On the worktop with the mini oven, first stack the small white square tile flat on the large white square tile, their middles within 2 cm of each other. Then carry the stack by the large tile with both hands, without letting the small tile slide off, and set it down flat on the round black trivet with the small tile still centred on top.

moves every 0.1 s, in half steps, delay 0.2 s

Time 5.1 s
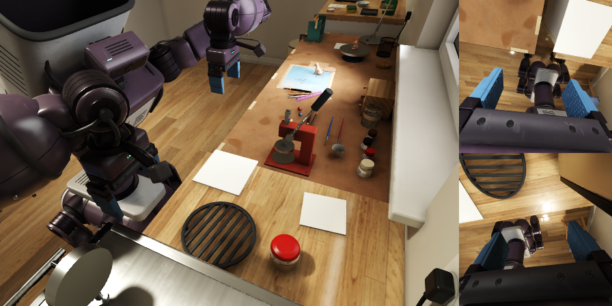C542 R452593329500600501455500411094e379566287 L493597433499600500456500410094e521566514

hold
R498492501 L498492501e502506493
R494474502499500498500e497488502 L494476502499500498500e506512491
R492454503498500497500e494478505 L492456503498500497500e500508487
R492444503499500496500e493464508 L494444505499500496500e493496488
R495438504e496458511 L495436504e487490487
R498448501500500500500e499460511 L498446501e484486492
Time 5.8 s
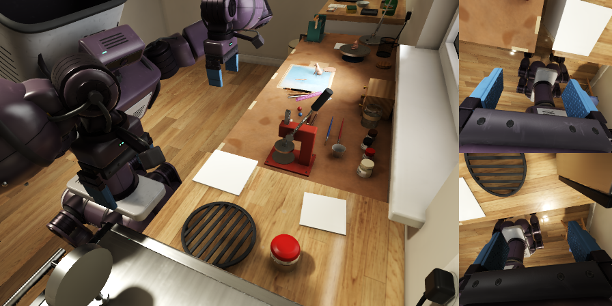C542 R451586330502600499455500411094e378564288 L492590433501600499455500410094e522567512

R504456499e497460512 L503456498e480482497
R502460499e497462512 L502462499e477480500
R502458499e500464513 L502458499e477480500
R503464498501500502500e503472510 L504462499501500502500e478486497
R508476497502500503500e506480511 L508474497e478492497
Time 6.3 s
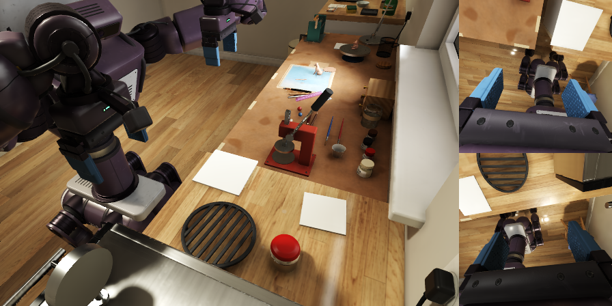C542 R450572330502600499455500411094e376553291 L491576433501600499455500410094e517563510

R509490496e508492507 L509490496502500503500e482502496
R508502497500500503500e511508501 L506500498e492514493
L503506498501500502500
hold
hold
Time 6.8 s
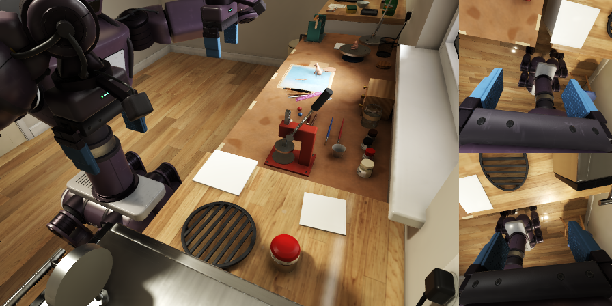C542 R452569329499600500455500411094e378550293 L493572433499600501455500410094e512563509

hold
hold
Re495484504
Re488468507
Re483464508
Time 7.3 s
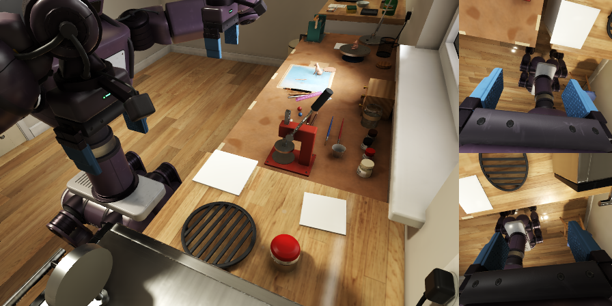C542 R452568329500600500455500411094e378550293 L493572433499600501455500410094e512563509

Re487464510
Re486468508
Re486468508
Re486468508
Re489470509
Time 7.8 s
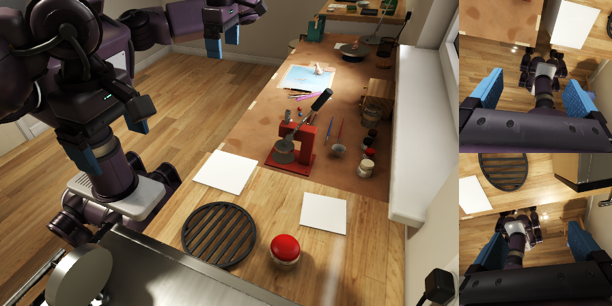C542 R452569329500600500455500411094e374540295 L493572432499600501455500410094e512563509

Re490470510 Le497496502
Re491472512
R502502499501500502500e493474510
Re490474510
R498496501e491472512
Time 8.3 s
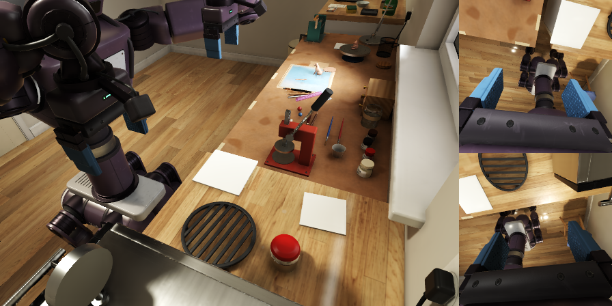C542 R452569329500600500455500411094e372534298 L493572433499600501455500410094e512563509

Re493470513
Re494474512
Re494480509
hold
hold
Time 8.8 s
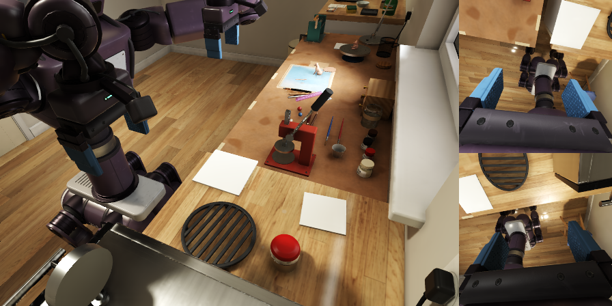C542 R452569329500600501455500411094e370527301 L493572433499600501455500410094e512563509

hold
hold
hold
L514504482498498497500e499482498
L531512458495498494495e498466491
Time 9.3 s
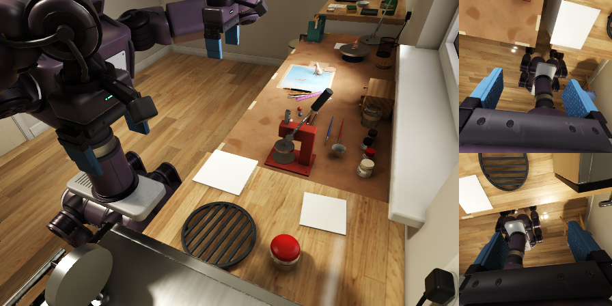C542 R452569329500600501455500411094e370525301 L493572433499600501455500410094e512563509

L547522436496498491500e497456480
L556530425494496489492e497454470
L558536421493496488500e498456461
L557542423493496488495e502482453
L560546424494498489500e506508445
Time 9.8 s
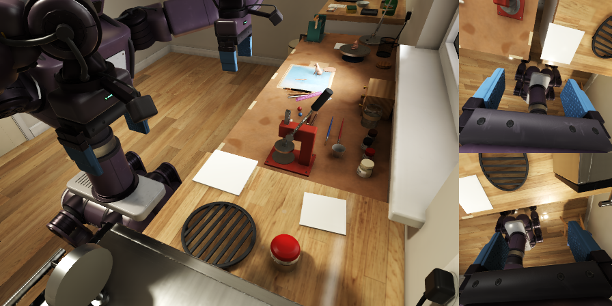C542 R452568329500600500455500411094e370525301 L503577419506600497458500409086e512554505

L557548423494498489500
L556550425495496486500
L554552426495496486495
L555556427494498489500
L554558429494498489500
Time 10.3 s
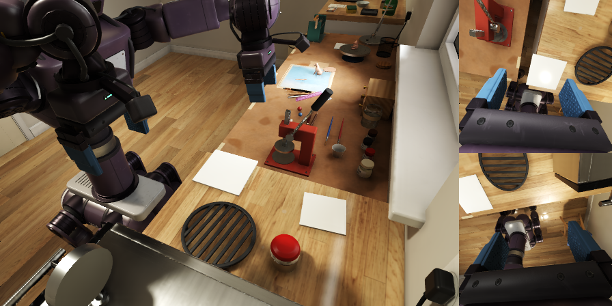C542 R452568329500600500455500411094e370525301 L518590399517598493461500408079e513555490

L552560430494496489500
L552560430494496489495
L551562431496496488500
L549564432496498488497
L549566432493498488500
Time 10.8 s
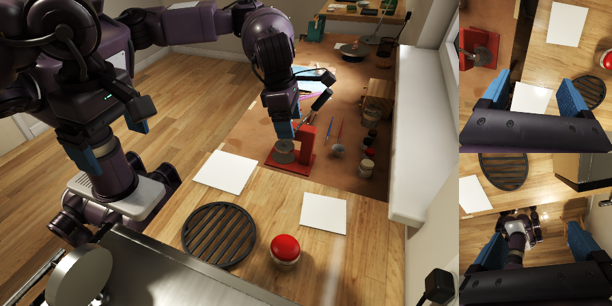C542 R452568329500600500455500411094e370525301 L532605381526596490463500407074e513564474

L550568434493496488497
L547570436495496486500
L545570438495496486496
L545574440493496485500
L543574444494496482500
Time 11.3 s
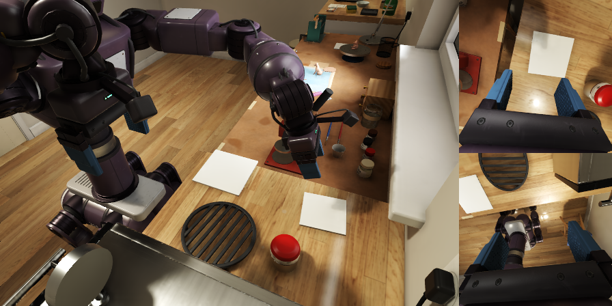C542 R452568329500600500455500411094e370525301 L545622364537592487466500406064e508573457

L531564458495496484500
L521546471496496488500
L510524487
L501510494499500498497
L499502498499500498497
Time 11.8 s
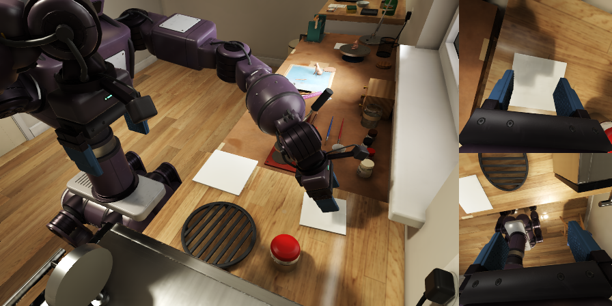C542 R452568329500600500455500411094e370525301 L554637353548586485469500405064e499583440

hold
hold
hold
hold
R516506508500498500495 L496516495500502500500
R535516513500498500489 L492532493
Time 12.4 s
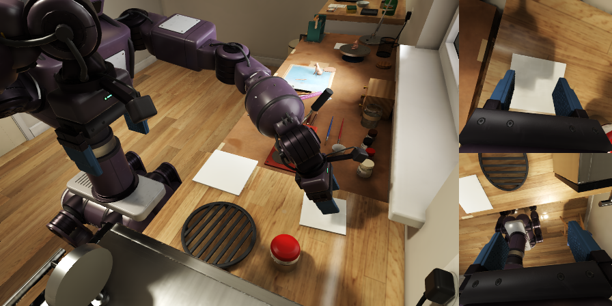C542 R452568329500600501455500411094e370525301 L554638353549586484469500405061e499583440

R549528518500498500500 L494538495
R555534519500498500482 L500528497
R557538522500496500500 L502520499
R559544525499496498493 L498518501
R560552522e566502510 L492512506
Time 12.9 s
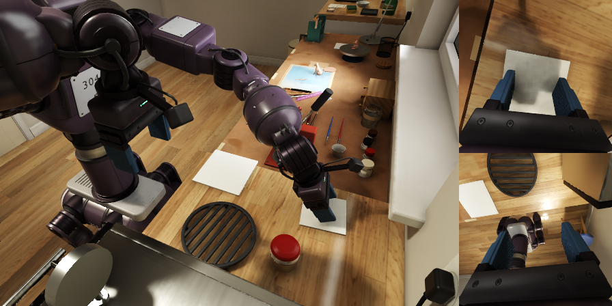C542 R463574333499600500456500410076e380525302 L553645352549586484468500405061e497587438

R559554521500498500495e567506515 L481508512
R556554520502498499500e564512514 L465508524501502502500
R556556520502498499494e561516514 L451508535
R553556520500496500500 L443508541
R551556521499496498494 L439508542
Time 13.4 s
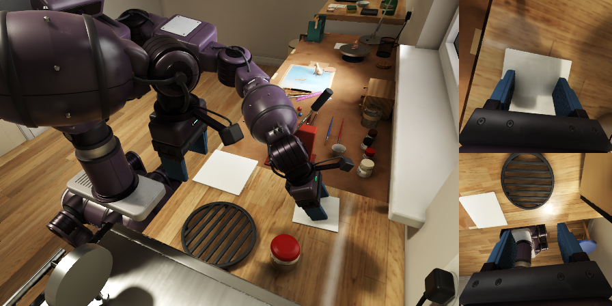C542 R479590339500600501459500409058e401527307 L546646356548586483468500405061e502586446

R552560518 L440508541
R552560518500498500495 L440508541
R549560518 L440508541
R547560519500498500494e551528521 L442508539501502502500
R546564518500498497500e553532523 L453508534
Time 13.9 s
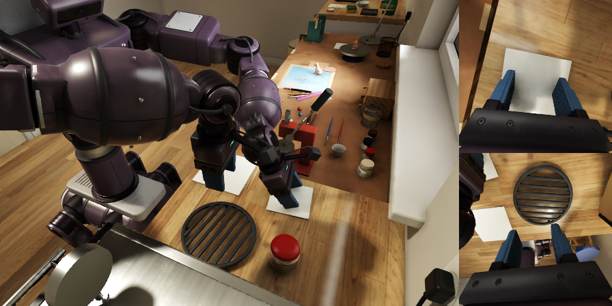C542 R493605345499600500461500408047e417535312 L531646366548586483467499405061e508585459

R546564518500496497494e551534524 L465506527
R545566516500496500500 L485498524
R545566516500498500492 L505486529501500502491
R543566517500498500500 L521472547503500508500
R542566516499496498493 L528464567507500515475
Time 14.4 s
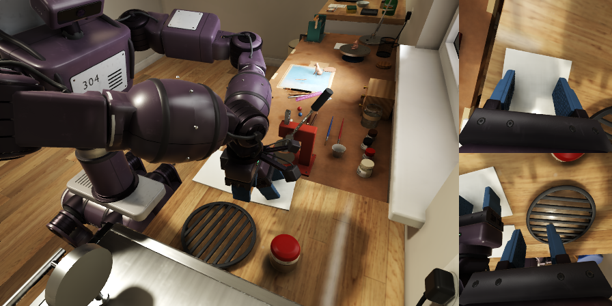C542 R503621349499600500463500407029e428542317 L523645373548586483467500406061e510584464

R537564515 L533474576509500526500
R531560511500498500495e532538526 L529490571510500530472
R523548507500498500500 L521500550509500526500
R516536505 L510500530507500520500
R507518502500498497500 L503500513
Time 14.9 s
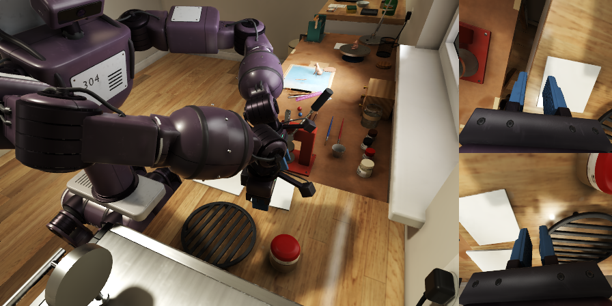C542 R513637353499600500466500406015e439555324 L530640390531594489467500406028e514579479

hold
R500500500
hold
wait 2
R504512499 L498516501
R506524498500502500500 L497532502500502500500
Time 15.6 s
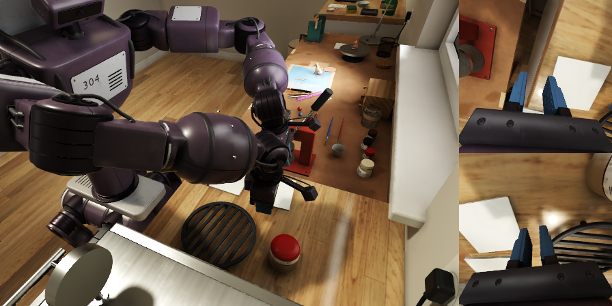C542 R515641353501600500467500406015e441558326 L531639392525596491467500406028e514578482

R506534498 L498540504
R504532499 L500532500
R500526500 L500524500
R498518501 L500518500
R500512500 L500512500
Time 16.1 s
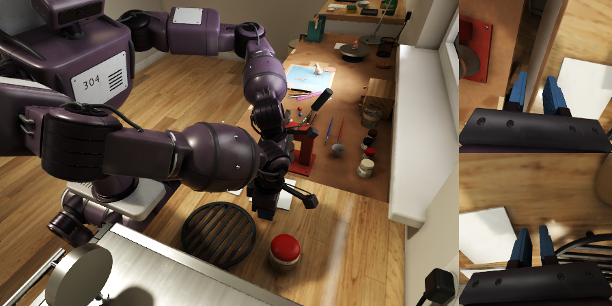C542 R516647353500600500466500406015e442562327 L531647393525596491466500406028e514582482

hold
hold
R503504510 L496502488
R507500520 L491500479
R508498524 L491500474
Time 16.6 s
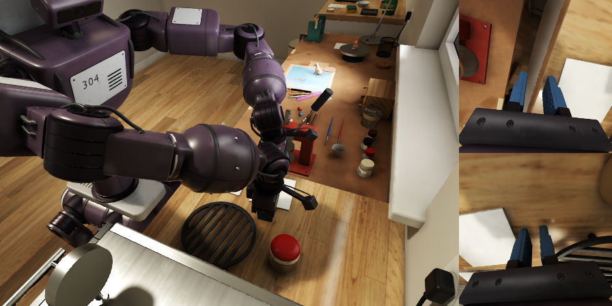C542 R516648353500600500466500406015e443564327 L531648392525596491466500406026e513583481

R507498520500500500500e509494516 L491498479
R504496512 L496496485
R505490514 L495490486
R505478514 L494478489
R503466513 L494466489
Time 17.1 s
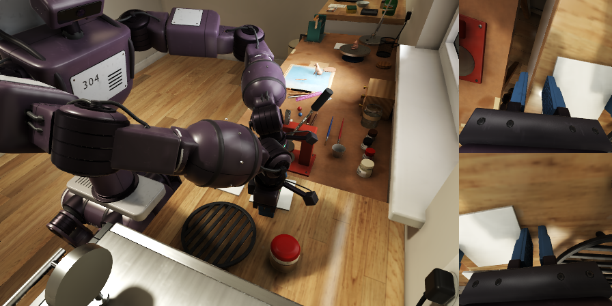C542 R517648356500600498465498406013e444563330 L530648390525596492466501406025e513583478

R503464513 L494464489
R503474513 L493472488
R504486515 L494484489
hold
R503496513
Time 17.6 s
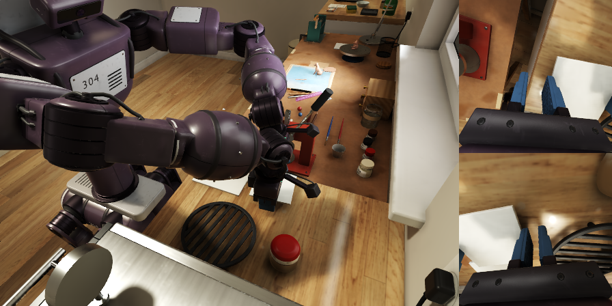C542 R517642356500600498465498406013e443559329 L530642390526596492466502406025e513580478

hold
hold
R488498527504500499500 L478498497497502502500
R469498542504502499500e494480495 L460498508497504502500
R445494557504504499500e487468490 L439496522496506501500
R430494566503504498500e483462488 L424494533496508501500
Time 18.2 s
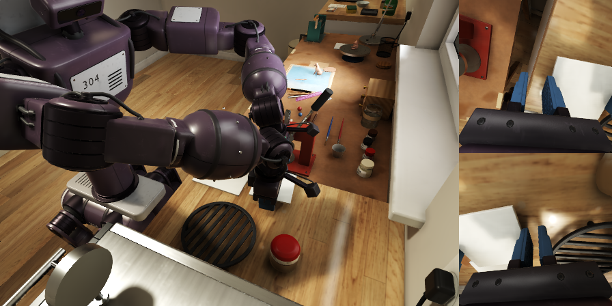C542 R516641356499600498465498406012e443559328 L529641390525596493466502406025e513579479

R421496571503504498500e481466489 L416496539496508501500
R419494572504506499500e485468494 L416496539496508501500e500504540
R421494571504506499500e490470497 L416496539494508502500
R422496570504506499500e493474500 L420498536495506504500
R439496559e497480502 L434498525496506501500
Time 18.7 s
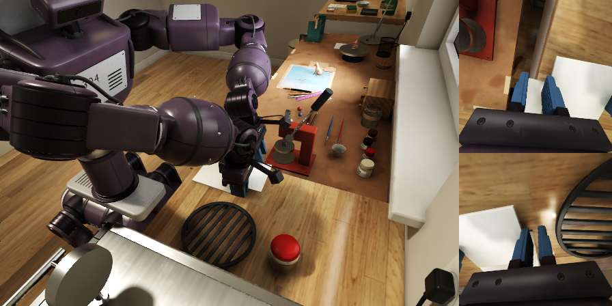C542 R497641369500600498460498408012e438550325 L512641401526596492460503408024e514578490

R458494544506502498500e498486504 L450496513
R480496530 L470498503
L487496493
hold
hold
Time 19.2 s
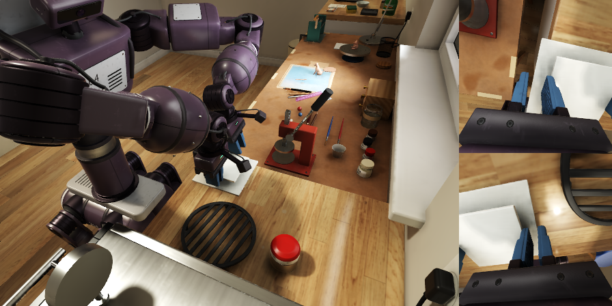C542 R483641378500600498456498410012e437545326 L499641410525596491457503410024e514579495

R505510516504500499500 L497508490494502502500
R506522518504502499500 L500522493494504502500
R506526518 L498526491
R505518514 L496518491
R504510512 L493510488
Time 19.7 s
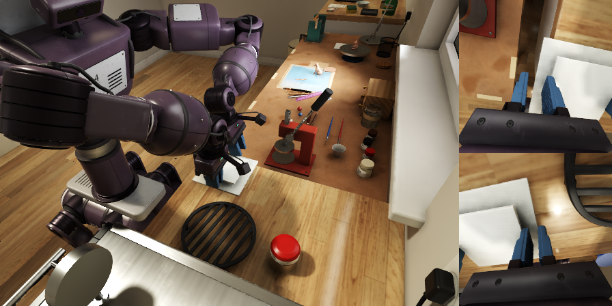C542 R483644379499600498455497411012e438547326 L499645411524597491456502410024e514580496

R504508512 L494508489
R505506514 L494508489
hold
hold
R501502502 L500504500
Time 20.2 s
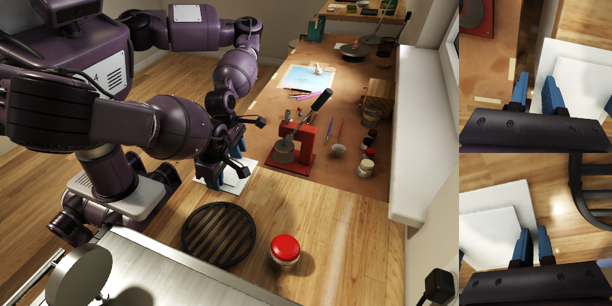C542 R483647379499600498455498411011e439549326 L499646411525596490456502410024e514582496

R496498491504498495500 L504500509497500502500
R495494486496498485500 L507498515500500507500
R495488481488500474500e488464501 L506496518507500512500
R500486480484500467500 L502496519509500516500
R504488479483500465500 L499498518508500517500
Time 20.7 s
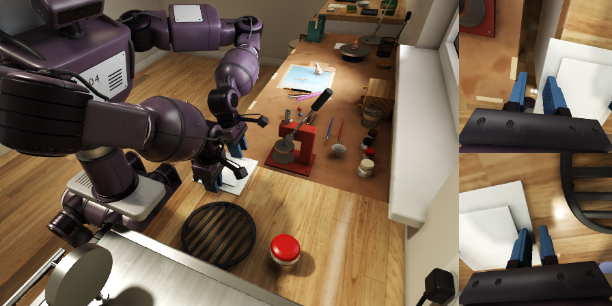C542 R482646377506600496456500410015e437548324 L500646413521597490456500410028e514582499

R501496479482500466500 L499504518508500517500
R498496481482500466500 L502504519508500517500
R493496485483500465500 L505504516508500517500
R492496486486500468500e498512494 L510504513507500515500
R497506492490500480500 L508512507504500509500
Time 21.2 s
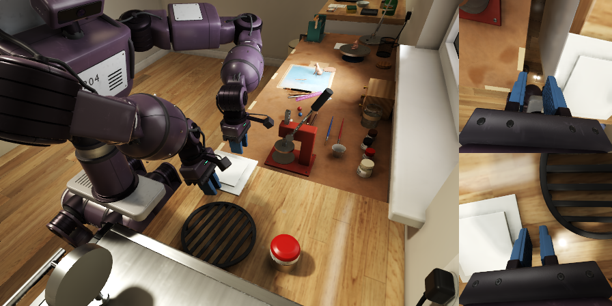C542 R482644372537591481455500410015e435543324 L500646418506600497455500410028e513580502

R502514499 L505518504502500503500
R500514500 L500514500
hold
hold
hold
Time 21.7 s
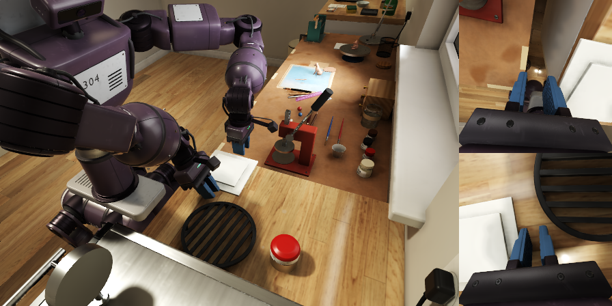C542 R481646370547585476455500411015e435547323 L501649419500600500455500411028e513582503

R504502509 L494502489
R509502518 L490502480
R510500520 L489500479
R511498517 L492500483
R510496513 L493496488
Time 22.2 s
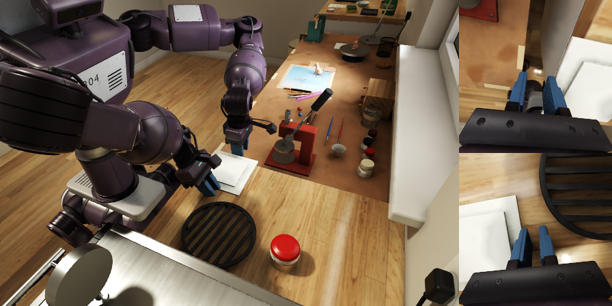C542 R482646373547585476455499411014e437547325 L500649416500600500456501410026e513582500

R509490511 L493492488
R507474512 L493474488
R504458512e490466503 L491456489
R504454512e488464504 L491452489
R507464512e491472502 L491464489497500502503
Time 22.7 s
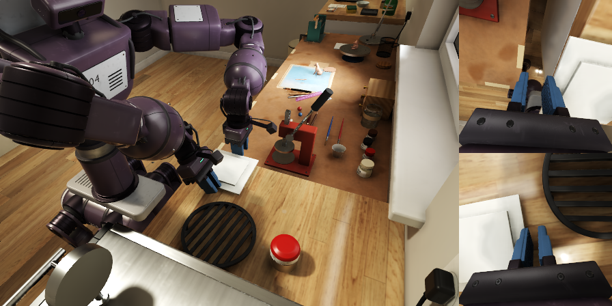C542 R482643373546585474455498411012e437546326 L500646416501600502456502410024e514582499

R507480512 L493480490497500502503
L493492488495502504503
L491494489
R506494511
hold
